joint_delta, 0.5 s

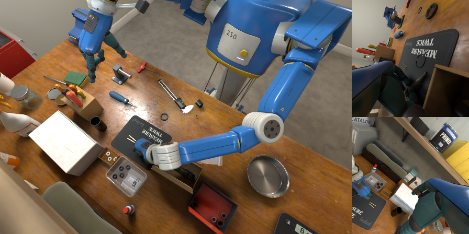R joints 86 66 -46 100 -104 95 -130, 597 -194 324, 0 0 -100, 100 0 0, 72, tips 15 -12 123, 16 105 124, 6 43 74. L joints 65 20 -45 56 83 -60 -77, 706 -38 2, 40 -7 -91, 17 98 0, 9, tips 18 -30 106, 18 -65 108, 6 -44 75. Torso joints 576. Base. Camera 738 168 688, -34 -28 -90, -63 78 0

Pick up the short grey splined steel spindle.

R501499499499500500500499t500500500i500500500m500500500 L500500500497500499497499t500503500i501509500m500501500 B500500500
